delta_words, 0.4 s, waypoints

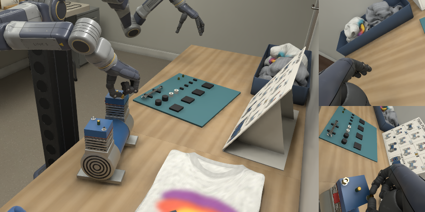R -87 448 848, 0 100 1, 81 0 59, 0, tips 16 36 106, 20 56 108, 6 45 70, -10 41 63, -21 40 56. L 170 451 1583, 0 100 0, -99 0 15, 96, tips 15 12 123, 21 -106 124, 4 -106 125, -13 -107 122, -28 -104 102. Base. Camera 1425, 2 49 87, 100 -5 0

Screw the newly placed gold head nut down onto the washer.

R down 1 cw 1 open 2t503498499i498504499m500500500r500500499l500500499 L right 0 tipaway 0 B500500500
